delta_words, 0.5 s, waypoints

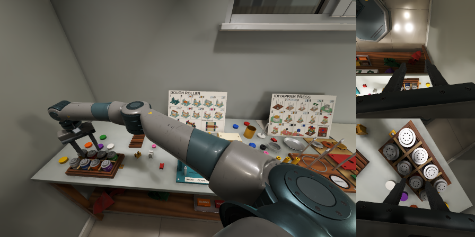R -473 525 417, 0 100 1, -76 0 -65, 58. L -550 342 -17, -3 96 26, -99 0 -10, 58. Base. Head -36 36. Camera 610, 0 59 81, 100 0 0

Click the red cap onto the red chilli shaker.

R right 118 up 47 away 24 tipaway 2 cw 9 L right 1 E501500
